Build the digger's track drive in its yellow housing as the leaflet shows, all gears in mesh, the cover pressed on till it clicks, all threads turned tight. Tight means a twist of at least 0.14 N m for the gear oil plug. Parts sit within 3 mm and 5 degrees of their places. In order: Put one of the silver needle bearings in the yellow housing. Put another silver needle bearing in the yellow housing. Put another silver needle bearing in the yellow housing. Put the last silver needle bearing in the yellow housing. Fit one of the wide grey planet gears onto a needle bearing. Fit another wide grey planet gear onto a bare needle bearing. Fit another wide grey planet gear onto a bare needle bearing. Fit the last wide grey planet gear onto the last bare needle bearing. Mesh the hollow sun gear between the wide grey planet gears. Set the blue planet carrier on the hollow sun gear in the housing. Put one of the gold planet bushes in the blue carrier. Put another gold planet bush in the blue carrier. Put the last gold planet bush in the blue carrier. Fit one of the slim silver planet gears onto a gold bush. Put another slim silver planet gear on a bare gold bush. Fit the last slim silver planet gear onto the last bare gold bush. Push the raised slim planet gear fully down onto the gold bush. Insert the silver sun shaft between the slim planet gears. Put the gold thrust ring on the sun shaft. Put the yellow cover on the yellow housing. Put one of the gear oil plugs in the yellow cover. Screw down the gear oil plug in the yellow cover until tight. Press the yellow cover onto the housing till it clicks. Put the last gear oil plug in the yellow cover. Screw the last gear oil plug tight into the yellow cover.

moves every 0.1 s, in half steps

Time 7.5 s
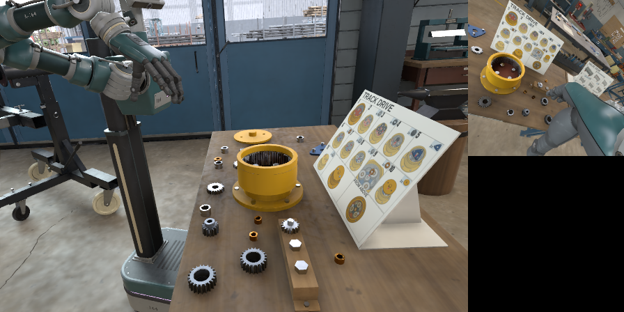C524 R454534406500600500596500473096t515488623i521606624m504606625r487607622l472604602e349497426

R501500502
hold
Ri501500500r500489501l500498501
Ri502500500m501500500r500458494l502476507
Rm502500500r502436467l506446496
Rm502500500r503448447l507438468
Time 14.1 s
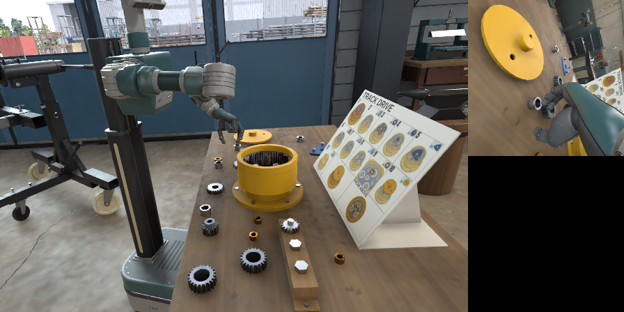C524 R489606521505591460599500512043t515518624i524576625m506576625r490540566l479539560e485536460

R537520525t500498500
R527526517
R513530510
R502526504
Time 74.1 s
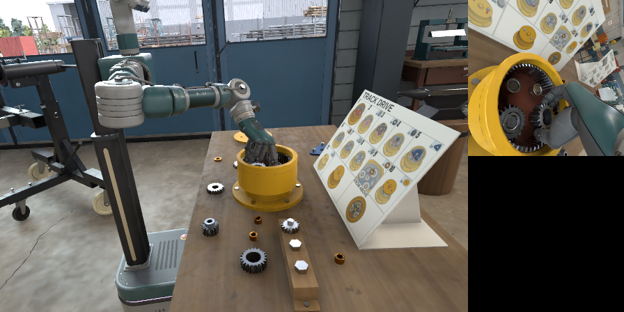C524 R511594428482596478582502442045t514517624i524576625m506578626r489543556l478542551e433535402

R499510503
R499506503
hold
hold
hold
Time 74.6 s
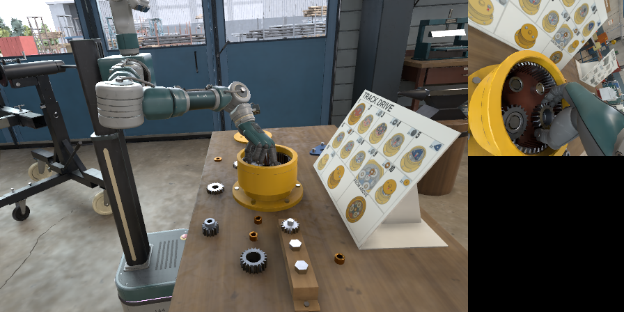C524 R511595428482596478582502442045t514517624i524576625m506578626r489543556l478542551e433535403

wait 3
Rt505541486i497480495m500475491
hold
hold
R497500503
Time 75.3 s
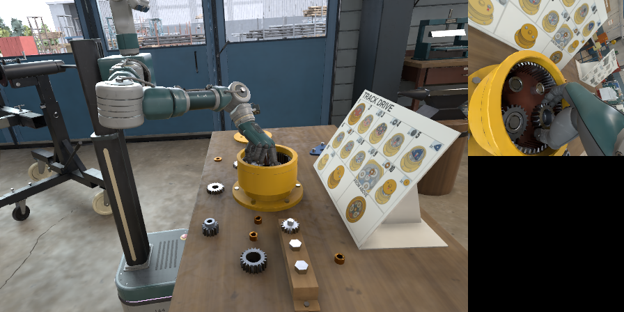C524 R511595428482596478582502442045t514517624i524576625m506578626r489543556l478542551e433535403

R497504503t503532491i498485497m500481494
R497504503t501511498i499495499m500493498
Rt500499500i500501500m500501500
Rt500499500i500501500m500501500
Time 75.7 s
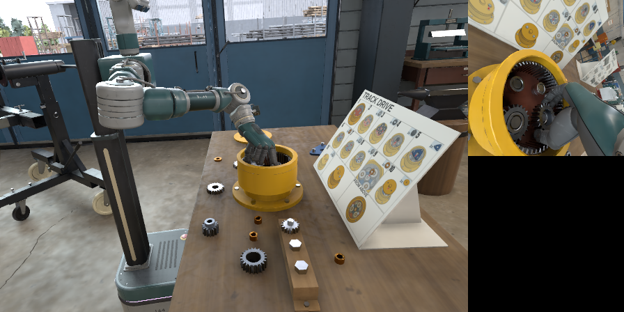C524 R511596428482596478582502443048t514515624i524577625m505579626r489543556l478542551e433535403

Rt500499500i500501500m500501500
R498498501t500499500i500502500m500501500
Rt501495500i500505500m500504500r500499501l500499501
Rt501494500i499507500m501506500r500499504
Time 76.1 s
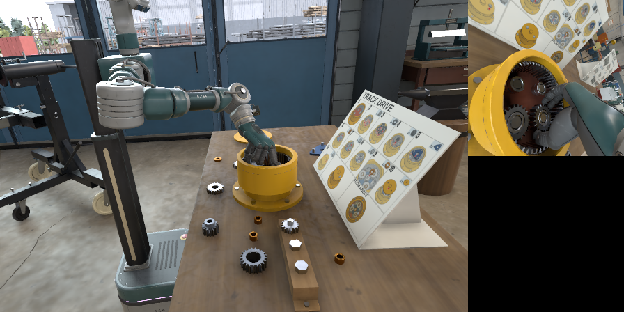C524 R511596428482596478582502443053t514513624i524581625m505581626r489543556l478541551e433535403

Rt501497500i499504500m501504499l501498505
Ri499500500m501500499r500499507l501499504
Rt500501500i500497500m500497499r500499507l501499507
Rt501509499i500496500m500496499r500499505
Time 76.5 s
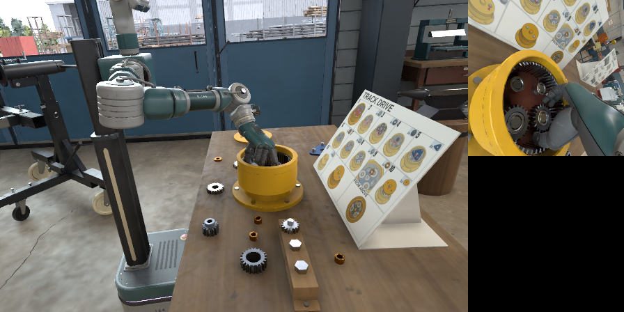C524 R511596428482596478582503443058t515511624i523584625m506584625r490541564l478540556e433535403

Rt501520498i500491500m500491499r500500499l501500501
Rt500499500i500499500m500500501r500500501l500500501
R498494501i500502500m500502501
R498474501t500492501
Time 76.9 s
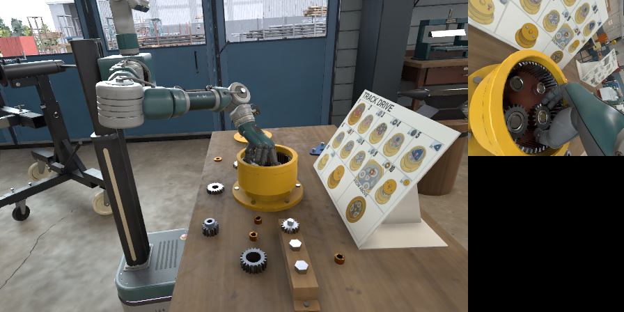C524 R511596428482596478582503443052t515515624i524581625m506581625r490540566l478539559e433535403

R497446503t500495500i500502500m500502500
R498418505t500493500i500506500m500506500
R499406512500496500500t500493500i500508500m500508500
R509418540500486500500
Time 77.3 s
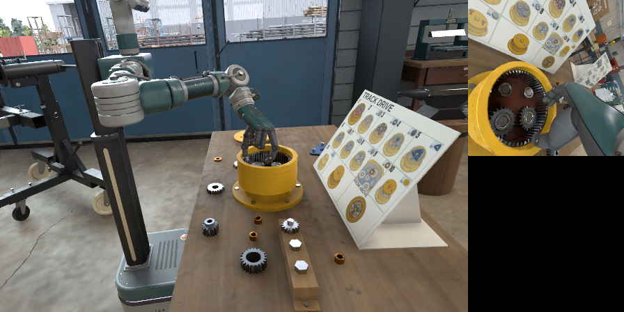C524 R511581428482596478582502443065t515507625i524587626m506587625r490541566l478539559e432534402

R519442574498478501500i500503500
R527468597498472501500
R529488605498470501500
R529500605497468499500
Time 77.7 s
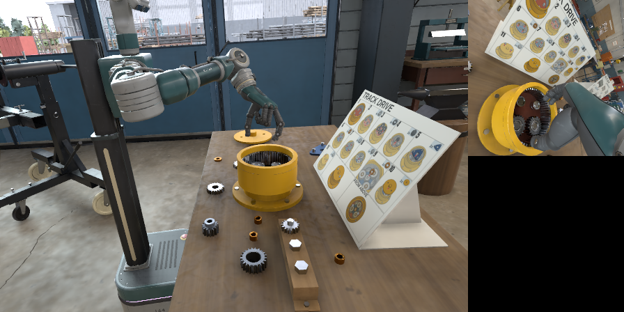C524 R517573446486596474591502459071t515504625i524590625m506590625r490541566l478539559e444532407

R529506605497466499500
R529512605498464501500
R528518604500464500500
R527522602499464498500
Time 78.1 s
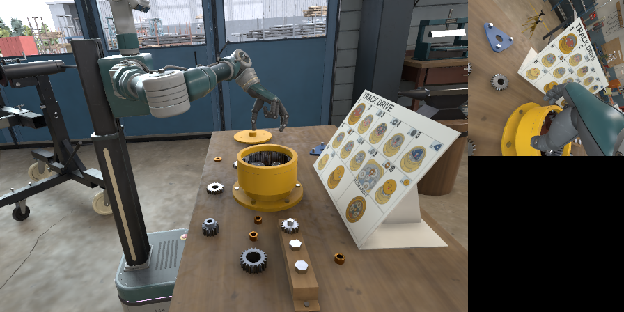C524 R523576468493595470599502483071t515504625i524590625m506590625r490541566l478539559e458533415

R527526602499466498500
R527532602499466498500
R525538598499466498500
R526546594499466498500
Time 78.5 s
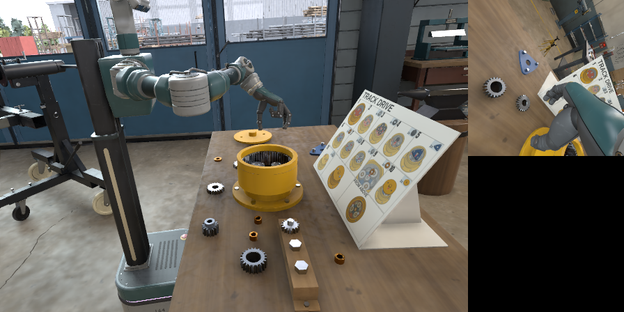C524 R530583488502595469600501508071t515504625i524590625m506590625r490541566l478539559e470537425

R524552590499466498500
R522564580499468498500
R517572564499472498500
R510570544501478497500e523462527
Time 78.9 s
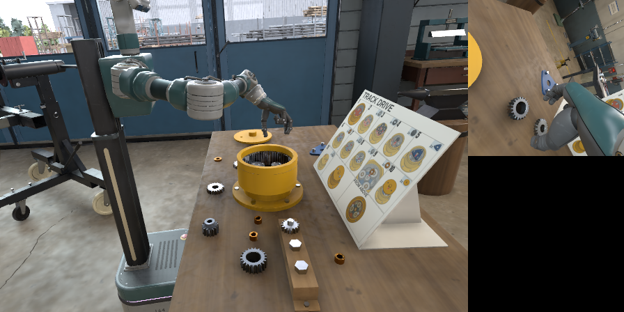C524 R535596505509595469595501531071t515504625i524590625m506590625r490541566l478539559e477543434

R503558523501484497500e513458514
R502528504
R496512502
hold
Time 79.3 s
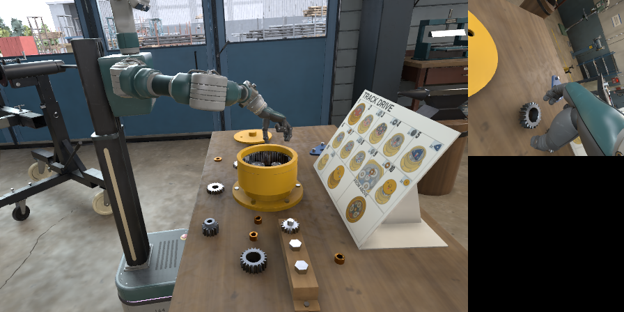C524 R535604508512595470593500538071t515504625i524590625m506590625r490541566l478539559e479538436

R498498501500500500500
R499500503500498500500t500501500i500498500m500498500
R499510507500490500500t500505500m500497500r500500499
R498520510500484500500t501520499i499490500m500490499r500500497l501500498
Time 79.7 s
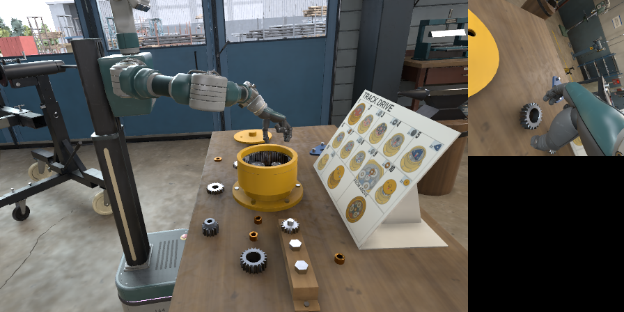C524 R535605509513595470592500540069t515505625i524589625m506589625r490541566l478539559e479538436

R499528507500486500500t500502500i500499500m500498500r501500500l501500500
R500532504499490498500t500496500m500502500r500500501
R499530503
R497522503500498500500
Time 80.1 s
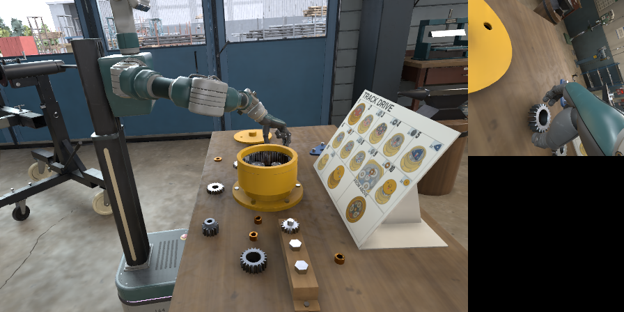C524 R536611510515594471588500547065t515507625i523587625m506587625r490540566l479539559e478542436

R497510503
hold
hold
Rt500501500i500498500m500497500
Rt500507500i500492500m500492500
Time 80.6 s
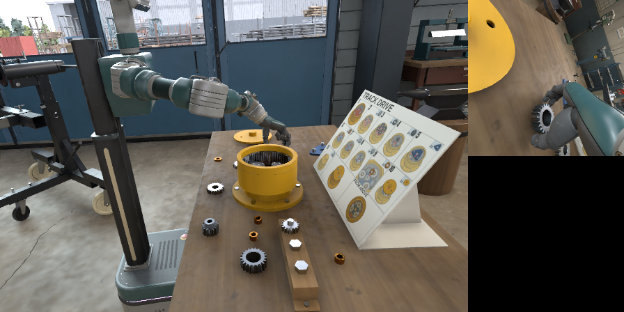C524 R535612510515595471588500547065t515506625i523587625m506587625r490541566l479539559e478542436

Rt500510500i500488500m500488500
Rt500510500i500488500m500488500
Rt500510500i500493500m500501500
Rt500508499m500496499
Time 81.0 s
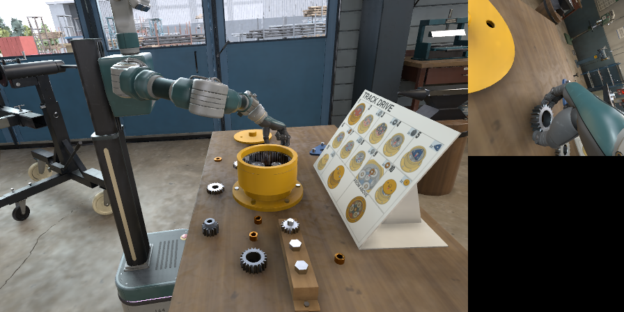C524 R535612510515595471588500547051t515513625i524577626m506580626r490541566l479539559e478542436

Rt502529494i499488498m500486496r500500497l500500498
Rt505546484i498477494m499475492
R498494501t506551479i497473492m499473490r500500497l501500497
R497474499500498500500t506552477i496469490m500471489r500500497
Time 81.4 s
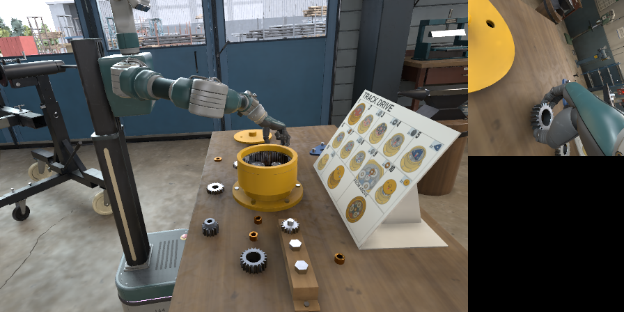C524 R535612510515595471588500547045t515517624i524576626m505577625r490540563l479539557e478542436

R498448495l501501498
R495424478500494500500r500500497l500500498e481456467
R490412458500490500500r500500497l500500498e465452450
R487414436500488500500t505548480i497471491m500474490l500500498
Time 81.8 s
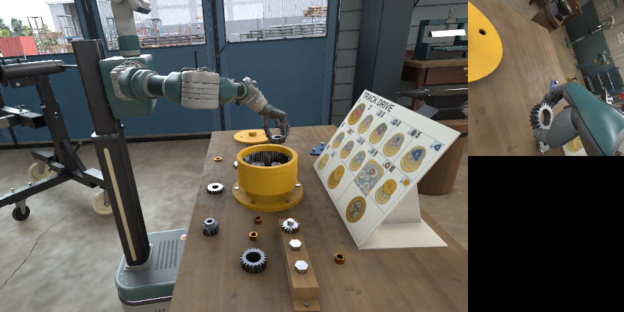C524 R535597503517595472585500552044t515517624i524576626m506577625r490540560l479539554e474535430

R488422422500488500500t504544483i497474493m500475492r500501497l500501498
R486438412501488502500t504542485i496475493m499477492l500501498
R486444408503486501500t503539487i496477494m499479493r500501498l500501498
R483452402501486502500t503537489i496479495m499480494r500501498e411488436
